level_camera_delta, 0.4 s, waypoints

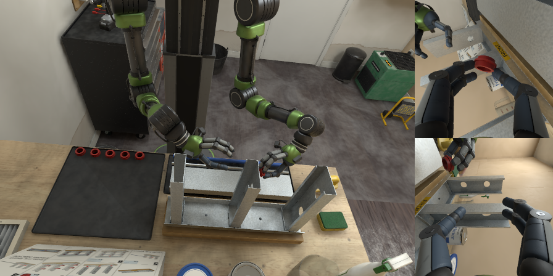R 127 647 458, 94 5 -35, 7 -100 4, 65, tips 0 -42 146, 12 41 147, -12 41 147. L 290 745 486, -82 29 -50, 42 89 -17, 27, tips 0 23 146, 12 -23 147, -12 -19 146. Base. Camera 1801, 8 76 64, 99 -10 0

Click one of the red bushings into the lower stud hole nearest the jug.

R632549477507513493501t500500500i500501500m500500500 L638491451517472530481t500488497i500512497m500507499
